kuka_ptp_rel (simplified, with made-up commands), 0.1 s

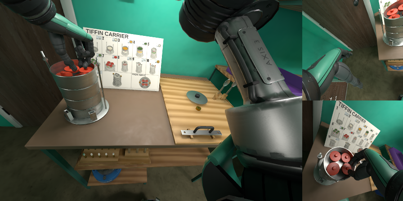R joints 141 15 -108 83 93 -104 113, 567 -66 225, -1 1 -100, 57 -82 -1, 16, tips 15 31 124, 24 63 126, 6 62 125, -10 40 66, -22 39 60. L joints 104 72 -52 127 82 -98 51, 458 244 246, 0 0 -100, -100 0 0, 96, tips 15 12 123, 21 -106 124, 4 -106 125, -13 -107 122, -28 -104 102. Torso joints 149. Base. Head -35 29. Camera 184 -52 394, 57 -50 -65, -56 -82 14

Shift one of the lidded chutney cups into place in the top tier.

R: PTP_REL {A1 -0.53, A2 0.19, A3 -0.16, A4 0.82, A5 -0.34, A6 0.37, A7 0.82}
L: PTP_REL {A1 -0.01, A2 0.06, A3 0.02, A4 0.03, A5 0.03, A6 0.03, A7 -0.01}
